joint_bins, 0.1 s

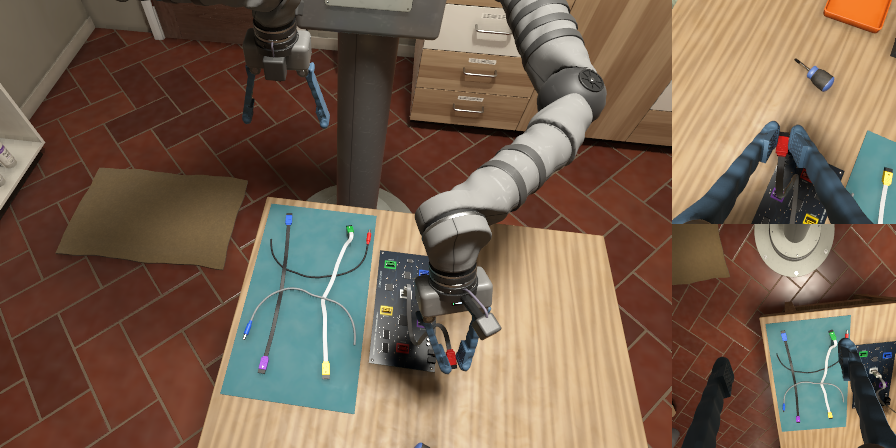R joints 102 38 -87 122 -115 115 -137, 400 -115 258, 0 0 -100, -6 100 0, 124. L joints 77 22 -75 64 81 -99 -95, 758 213 127, 40 20 -90, 27 -96 -10, 12. Camera 996 59 843, -54 -7 -84, -14 99 0

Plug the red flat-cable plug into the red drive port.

128 128 128 128 128 128 128 255 125 125 130 124 136 127 117 1
